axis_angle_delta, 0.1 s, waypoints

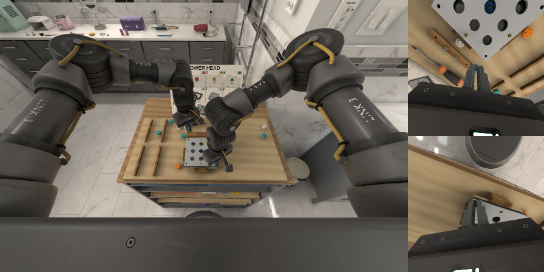R 375 -52 91, 0 0 -100, -54 84 0, 8. L 538 76 116, 1 0 -100, -54 84 -1, 8. Base. Head 0 54. Camera 122 0 645, 58 0 -81, 0 -100 0

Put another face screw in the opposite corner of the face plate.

right position: 0.1 -0.1 -0.1; rotation: 0.31 -0.32 -0.89 0.1; gripper: 0.0
left position: -2.0 0.2 0.9; rotation: 0.13 0.99 0.00 0.5; gripper: 0.0
base: 0.0 0.0 -0.1
